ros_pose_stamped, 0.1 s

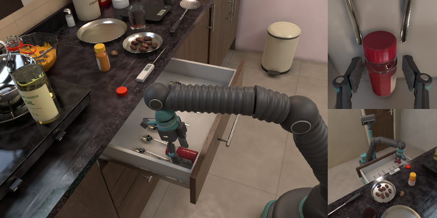R 578 171 25, -26 0 -97, 0 -100 0, 58. Camera 335 710 778, 34 -64 -68, -91 -41 -7
pose: {position: {x: 0.5776, y: 0.1708, z: 0.0250}, orientation: {x: 0.991, y: 0.000, z: -0.131, w: 0.001}}
gripper: {position: 0.0579}

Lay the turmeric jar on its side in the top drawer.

pose: {position: {x: 0.5803, y: 0.1699, z: 0.0398}, orientation: {x: 0.994, y: 0.000, z: -0.110, w: 0.000}}
